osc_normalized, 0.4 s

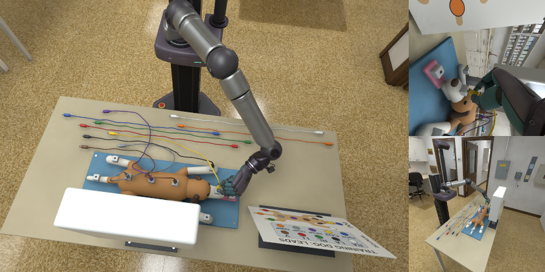R 657 243 118, 5 -81 -58, 100 0 9, 0, tips 15 38 123, 16 59 126, 6 45 63, -10 43 56, -22 41 51. Base. Camera 920 159 1079, -44 0 -90, -12 99 5

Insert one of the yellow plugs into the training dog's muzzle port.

[0.028, -0.001, -0.007, 0.000, 0.000, 0.000, 1.00, 0.000, 0.000, 0.000, 0.000, 0.000, 0.000, 0.000, 0.000, 0.000, 0.000, 0.000, 0.000, 0.000, 0.000, 0.000, 0.000, 0.000, 0.000]
